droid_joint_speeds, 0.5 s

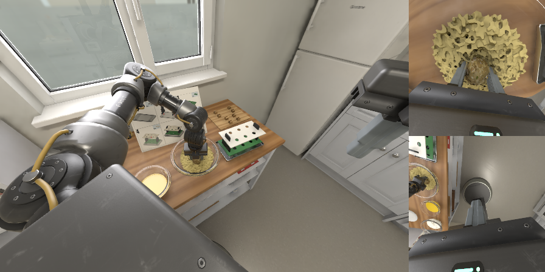R joints 161 10 -122 113 -44 58 -163, 377 -83 470, 0 0 -100, 0 -100 0, 0. L joints 94 42 -124 118 -63 -19 19, 445 321 35, 11 9 -99, 59 -81 0, 43. Torso joints 727. Base. Head 34 46. Camera 117 46 644, 58 39 -72, 57 -83 0

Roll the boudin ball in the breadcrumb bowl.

[0.00, 0.00, 0.00, 0.00, 0.00, 0.00, 0.00, 1.00, -0.05, 0.09, 0.09, -0.42, 0.08, 0.84, -0.46, 0.61, 0.000, 0.000, 0.000, 0.000, 0.00, 0.00]
